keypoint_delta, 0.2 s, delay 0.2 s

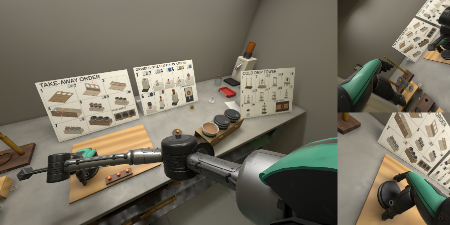R -323 550 282, 1 100 0, -26 0 97, 96, tips 14 -12 123, 24 106 124, 6 107 125, -10 40 66, -21 39 59. L -534 329 80, -23 88 41, 6 43 -90, 96, tips 15 10 124, 21 -104 125, 4 -104 125, -12 -105 122, -28 -102 104. Base. Head -26 36. Camera 574, 2 64 77, 100 -4 0

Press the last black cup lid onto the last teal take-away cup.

R500501501496500512503501483t501514501i500490501m501489500r500500500l500500500 L500500501t500500500i500500500m500500500r500500500l500499499 E500500
